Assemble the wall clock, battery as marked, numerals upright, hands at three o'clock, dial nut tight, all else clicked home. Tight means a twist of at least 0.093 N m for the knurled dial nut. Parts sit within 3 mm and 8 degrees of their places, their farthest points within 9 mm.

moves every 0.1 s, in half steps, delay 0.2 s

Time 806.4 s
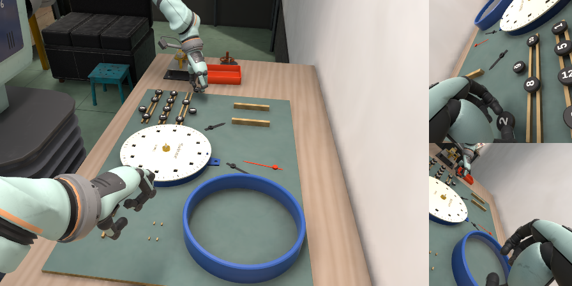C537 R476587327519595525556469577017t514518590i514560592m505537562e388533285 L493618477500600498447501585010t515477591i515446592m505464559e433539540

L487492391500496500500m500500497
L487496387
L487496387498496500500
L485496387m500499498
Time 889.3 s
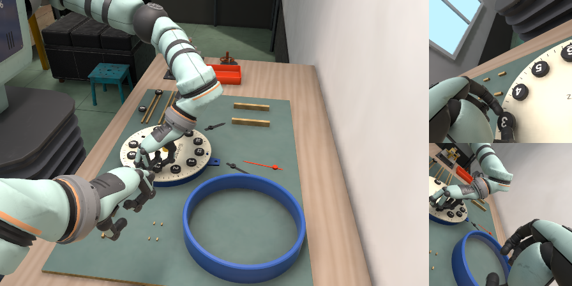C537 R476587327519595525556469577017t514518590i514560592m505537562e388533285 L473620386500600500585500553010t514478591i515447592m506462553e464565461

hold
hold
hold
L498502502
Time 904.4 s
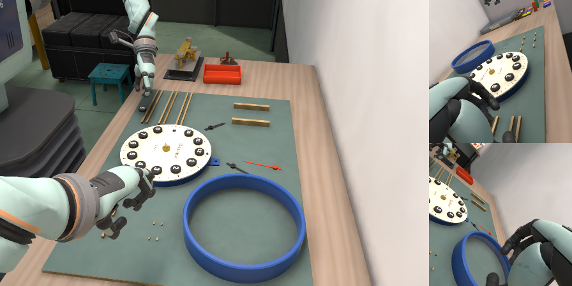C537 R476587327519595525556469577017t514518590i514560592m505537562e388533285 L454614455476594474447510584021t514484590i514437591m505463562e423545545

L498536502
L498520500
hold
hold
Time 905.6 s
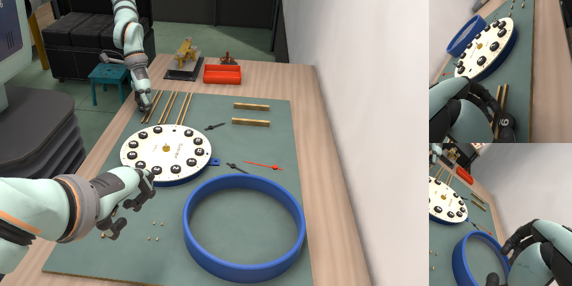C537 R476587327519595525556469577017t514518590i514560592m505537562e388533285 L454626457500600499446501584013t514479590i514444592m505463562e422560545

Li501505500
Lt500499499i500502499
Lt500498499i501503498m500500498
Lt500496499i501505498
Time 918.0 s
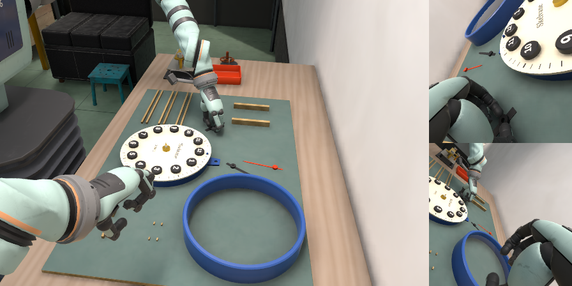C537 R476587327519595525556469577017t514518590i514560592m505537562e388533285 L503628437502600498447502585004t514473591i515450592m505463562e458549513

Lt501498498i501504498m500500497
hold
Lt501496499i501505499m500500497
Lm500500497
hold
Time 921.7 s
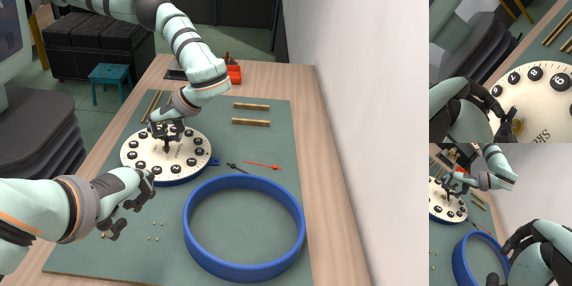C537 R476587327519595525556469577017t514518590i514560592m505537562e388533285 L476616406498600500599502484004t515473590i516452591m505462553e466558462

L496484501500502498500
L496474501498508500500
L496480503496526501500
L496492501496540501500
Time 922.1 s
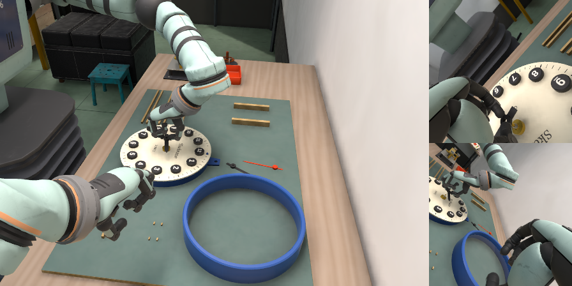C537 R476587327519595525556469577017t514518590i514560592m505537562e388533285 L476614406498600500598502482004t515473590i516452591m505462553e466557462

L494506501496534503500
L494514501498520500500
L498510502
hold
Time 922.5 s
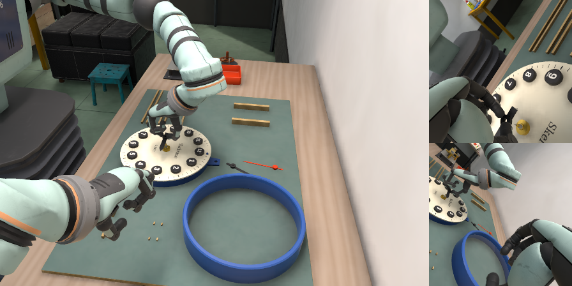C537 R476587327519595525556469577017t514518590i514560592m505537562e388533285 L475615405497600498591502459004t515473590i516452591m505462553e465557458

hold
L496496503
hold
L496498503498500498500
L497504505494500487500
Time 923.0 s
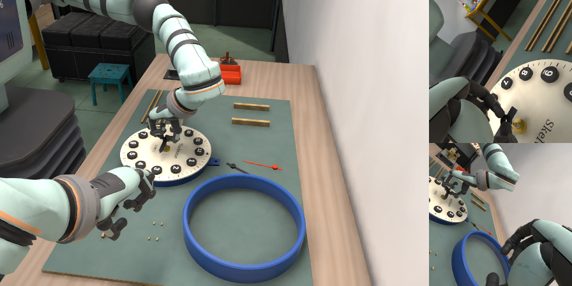C537 R476587327519595525556469577017t514518590i514560592m505537562e388533285 L475615405498600498591501459004t515473590i516452591m505462553e465558457

L497508505493500477500
L497508505494500483500
L496506503
L498506502
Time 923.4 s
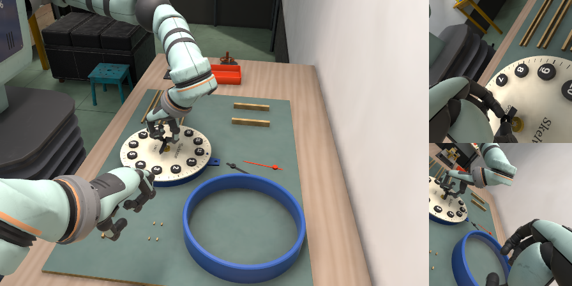C537 R476587327519595525556469577017t514518590i514560592m505537562e388533285 L475617406509599493590489459004t515473590i516452591m505462553e466560463

L498508502
L498508502
L498506502
L498502502
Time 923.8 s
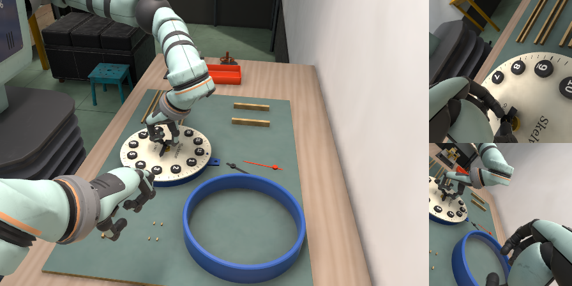C537 R476587327519595525556469577017t514518590i514560592m505537562e388533285 L475619405509599493590489459004t515473590i516452591m505462553e466561463

hold
hold
Lt500496499i500504499
Lt500499500i500501500
Lt500501500i500499500
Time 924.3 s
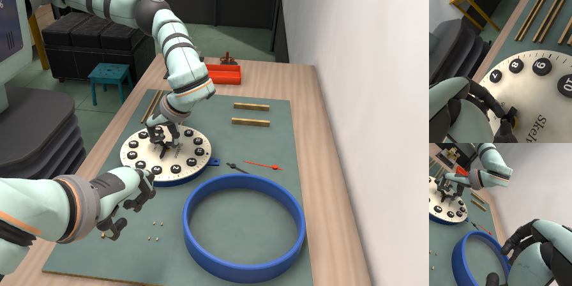C537 R476587327519595525556469577017t514518590i514560592m505537562e388533285 L475620405509599493590489459004t515473590i516452591m505462553e465562462

Lt500502500i500498500
Lt500503500i500497500
L498498502t500504500i500494500m500501502
Li499494500m500500505
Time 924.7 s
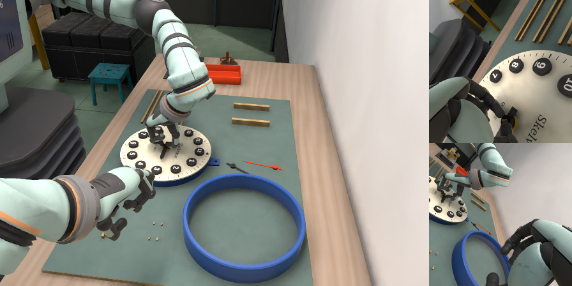C537 R476587327519595525556469577017t514518590i514560592m505537562e388533285 L475620405509599493590489459005t515474591i516451592m505462553e465562462

Lt499502500i499495500m500500505
Lm500500505
Lm500500505
Lm500501504
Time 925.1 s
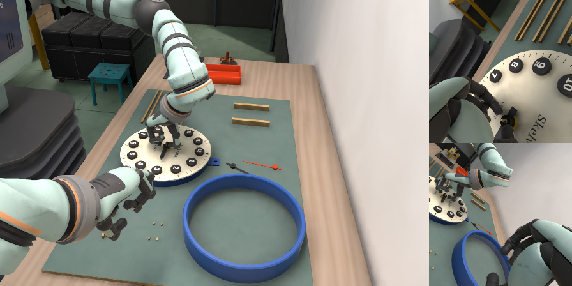C537 R476587327519595525556469577017t514518590i514560592m505537562e388533285 L475620405509599493590489459011t515477591i515444592m505463557e465562462

hold
L498496502
L498492502m500500501
L498490502500498500500
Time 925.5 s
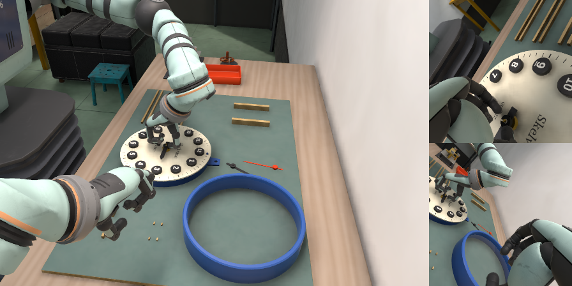C537 R476587327519595525556469577017t514518590i514560592m505537562e388533285 L475620405509599493590489459011t514477591i515444592m505464562e465562462

L498492502502486500500
L498494502502468502500
L500496502501448504500
L500498502501430506500
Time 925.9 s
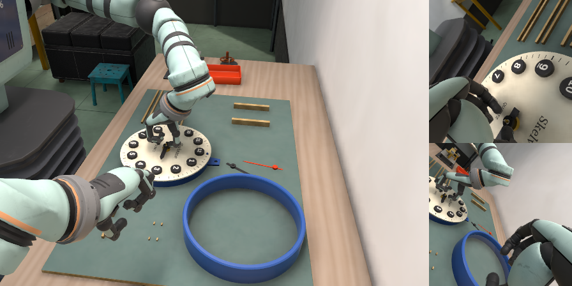C537 R476587327519595525556469577017t514518590i514560592m505537562e388533285 L475619405510599495593489466011t514477591i515444592m505464562e466561464

L501498504501420506500
L501498504499416506500e502508556
L500498502497414506500
L502496502497414506500
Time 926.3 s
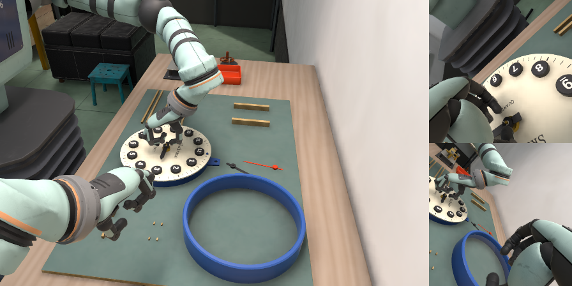C537 R476587327519595525556469577017t514518590i514560592m505537562e388533285 L476619406507600500598493520011t514477591i515444592m505464562e466563474

L501498504495412507500
L501498504495414505500
L501498504493420505500e488498562
L501498504492426503500
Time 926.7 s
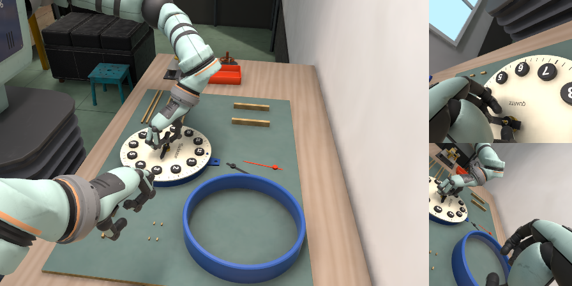C537 R476587327519595525556469577017t514518590i514560592m505537562e388533285 L476619406502600501565498576011t514478591i515444592m505464562e465565489

L498498502494444503500
L498496500496462503500
L498500502498480500500
hold
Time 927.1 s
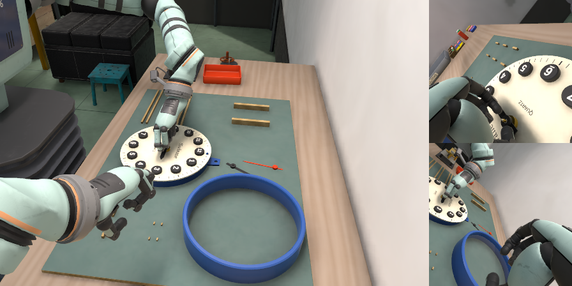C537 R476587327519595525556469577017t514518590i514560592m505537562e388533285 L476619406499600497521503598011t514478591i515444592m505464562e463562498

L498502502
hold
L498500502
L498500502
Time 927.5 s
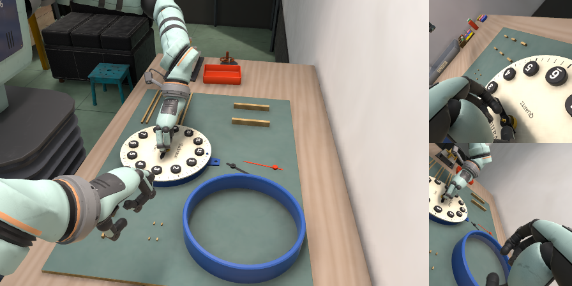C537 R476587327519595525556469577017t514518590i514560592m505537562e388533285 L477620406500600497516503599011t514478591i515444592m505464562e463563499

L498500502
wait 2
L498502502
L498504502
L498506502
L498508502i499500500
L498510502
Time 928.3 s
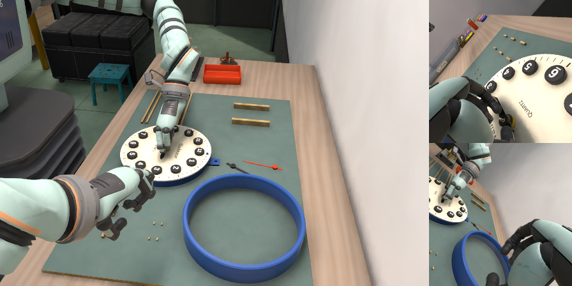C537 R476587327519595525556469577017t514518590i514560592m505537562e388533285 L477620406500600497516503599011t514477590i515444591m505464562e463563499

L498512502t501501501
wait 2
L498512500t501501502
L498516502t501499501i500502500
L498518502t501495499i501505499m500500498
Lt501492498i501508498m500500497
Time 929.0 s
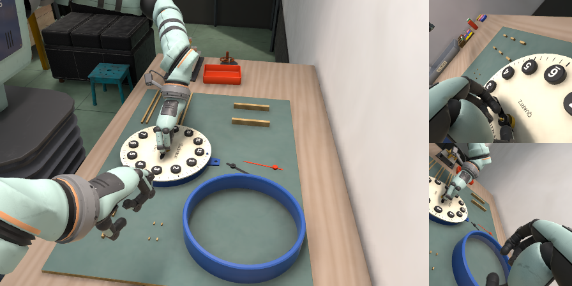C537 R476587327519595525556469577017t514518590i514560592m505537562e388533285 L477621406500600497516503599011t514477589i514443591m505464562e463564498

L498518500t501492499
L498518502m500500497
L499518504t501497502i500502501m500500497
Lt501499502i500500502
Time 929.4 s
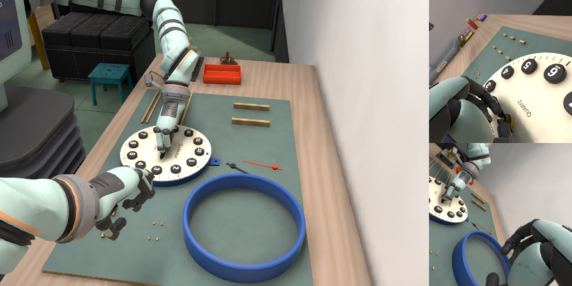C537 R476587327519595525556469577017t514518590i514560592m505537562e388533285 L477621406500600496516504599005t514473587i515448588m505464560e462564498

Lt500500503i499499502m500500497
L498520502t500501503
Lt500502503i499498503m500499499
Lt500503503i499497503m500500501
Lm500500502
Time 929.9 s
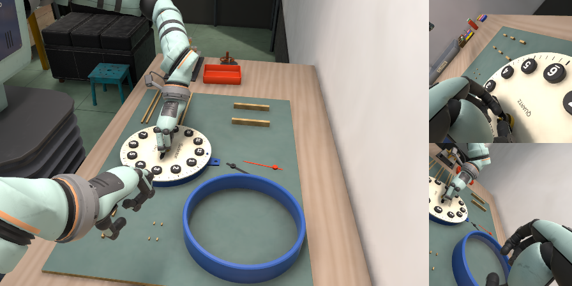C537 R476587327519595525556469577017t514518590i514560592m505537562e388533285 L477621406500600496516504599004t514472587i515448588m505463556e462564498

Lm500500503
L498524502m500500503
Lt500503504
L498526502m500500502
hold
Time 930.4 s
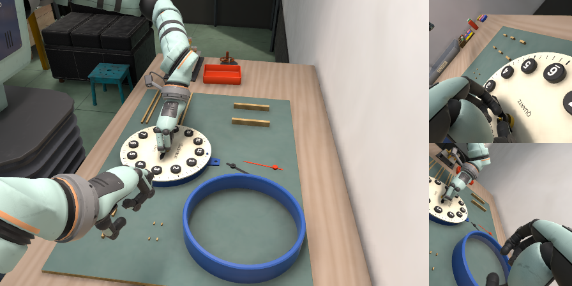C537 R476587327519595525556469577017t514518590i514560592m505537562e388533285 L477622406500600496516504599004t514473586i515448588m505463559e462564498

L498526502
Lm500500501
L498528502i499496504
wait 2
Rt500502500i500499499 L498516502t500502502i499498502
Rt501505499i501495498m500500499 L498506502t500501500i500501500
Rt500502500i500498500m500500501 L498494502t500501500i500500499
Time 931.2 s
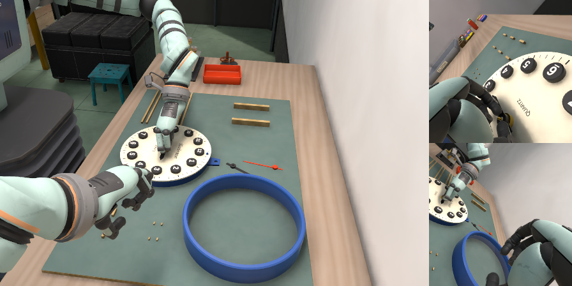C537 R476587327519595525556469577017t514518590i514560592m505537562e388533285 L477622406500600496516504599004t514473586i515448588m505464561e462564498

R501496504t500503499i500497499m500499500 L498480502t500499500i500500499
R507500521498500500500t501509497i502491497m500500498 L496464503t500499500i500499500
R516506544496502503500t500499500i500499500m500500501 L497456505t500501502i499498502m500500501
R531516566493502505500t501505499i501494499m500500499 L499448510498498500500t500503503i499497503
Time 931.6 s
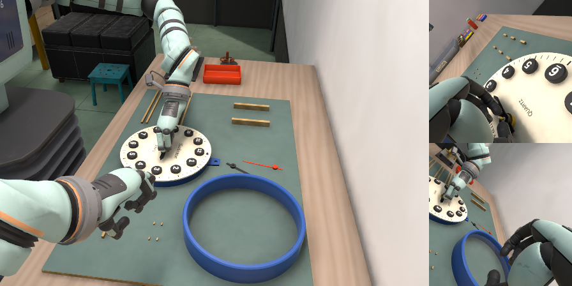C537 R477587327518595525556469577012t514522590i514556591m505536562e389533286 L477619406500600497516503599004t514473587i516448587m505464561e463562499

R546522585491502505500t500496502i499505502m500500502 L503440522498496500500t500504503i499497503m500500501
R553524596491502507500e593506530 L514448557494490501500t500503502m500500501
R554526602491502507500m500500501 L525458592490482501500
R553526604491502505500 L527464609488480502500t500501501
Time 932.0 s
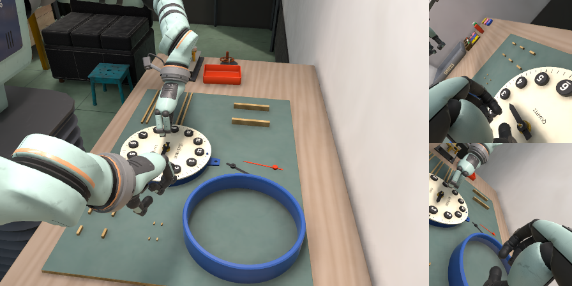C537 R485592343515597520558476578007t515525589i515553590m505536562e405536290 L478607409500600495513505599008t514475589i515445590m505464562e461555506

R553524604491502505500 L528464613488480502500
R552526602489502506500 L527464611488480502500i500500501
R554526600489502508500 L529464609490480499500
R554526598491502507500 L529464609490478499500
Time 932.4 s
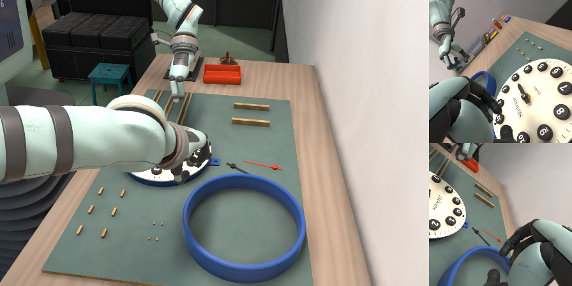C537 R497598365509599513560484579012t514522590i515557591m505536563e426535303 L484599433501599486498514599010t514477590i515445591m505464562e448551527

R554528598491504505500 L527464609488478500500e433470556
R551530596491504505500 L527464609490480499500e438468545
R549532590491502505500 L529464607490480497500e446476534
R533544562494502503500 L526466601490480497500e449476527
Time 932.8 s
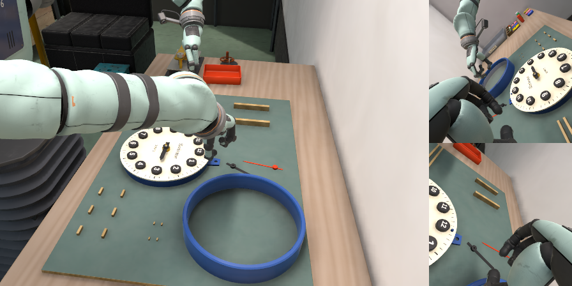C537 R509605386503600505562494579012t514522590i515557591m505536563e444537324 L491592457504597478482523596010t514477590i515445592m505464562e433544540

R516554532498502500500 L523470592492482497500
R506556511 L514488561494488499500
R500554500 L506510529498494500500
R499546496 L501510510
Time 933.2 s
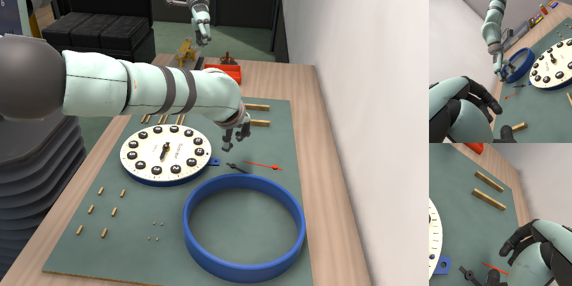C537 R516615399501600501562499578012t514522590i515557591m505536563e449546337 L497585479510595471469530590010t514477590i515445592m505464562e423539545

R497540496
R496522499
hold
hold
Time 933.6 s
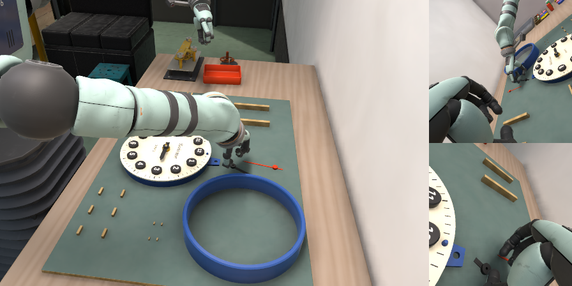C537 R516626398501600501562499578012t514522590i515557591m505536563e449552338 L498587481510595471468531590010t514477590i515445592m505464562e423540545

hold
hold
hold
L497498496
R497496496 L497496494
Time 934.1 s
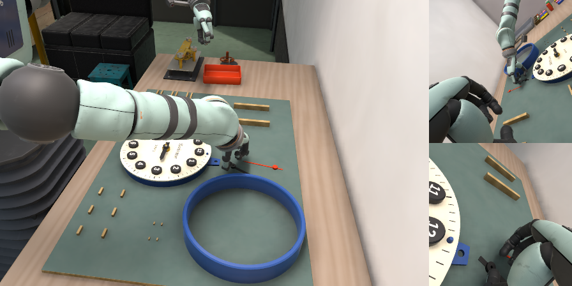C537 R516626398501600501563498578012t514522590i515557591m505536563e449552338 L498587481510595471468530590010t514477590i515445592m505464562e423540545

hold
hold
hold
R494504501
R494510501
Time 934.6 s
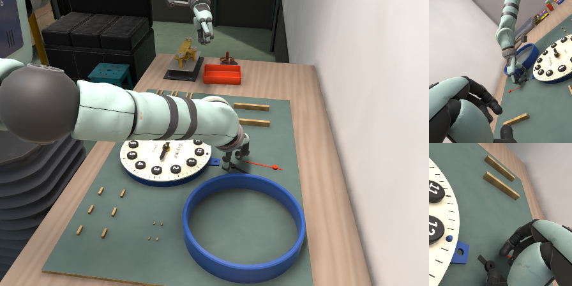C537 R516626398501600501563498578012t514522590i515557591m505536563e449552338 L498587480510595471468530590010t514477590i515445592m505464562e423540545

R496510499
R496510499
R496506499
hold
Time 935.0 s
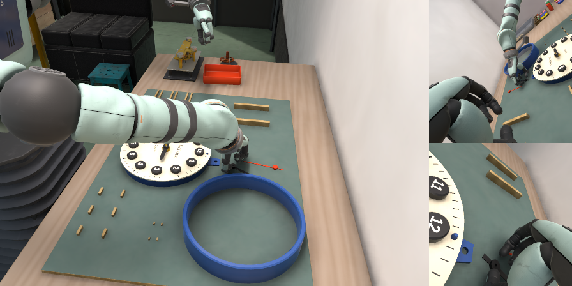C537 R516628398501600501563498578012t514522590i515557591m505536563e449554339 L498587480510595471468530590010t514477590i515445592m505464562e423540545

hold
hold
Rt500505500i500496500
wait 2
Ri500496500
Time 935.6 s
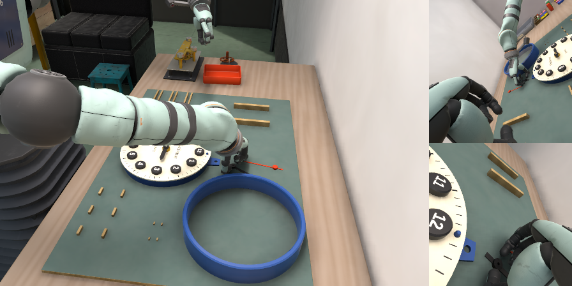C537 R516629398501600501563498578010t514523590i515555591m505536562e449554339 L498587480510595471468530590010t514477590i515445592m505464562e423540545

Ri500496500
hold
Rt500502500i500496500
Ri500496500
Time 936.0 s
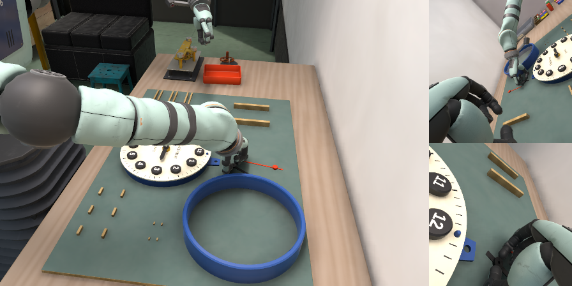C537 R516629398501600501563498578005t514527590i515552591m505536562e449554339 L498587480510595471468530590010t514477590i515445592m505464562e423540545

Rt500503500
Rt500500499i500499499
Rt501502498i501497498m500500498
Rm500500497
